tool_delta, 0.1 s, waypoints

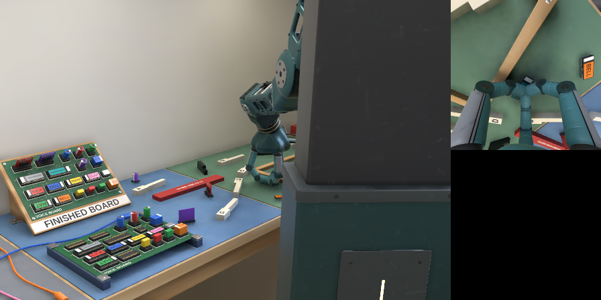R 123 464 1269, 0 100 0, -62 0 -79, 0, tips 0 -7 135, 6 4 135, -6 3 135. Base. Camera 469, 1 28 96, 100 -2 0

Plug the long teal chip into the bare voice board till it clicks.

R513518501500500499500t500511492i485491487m515490486 B499500500
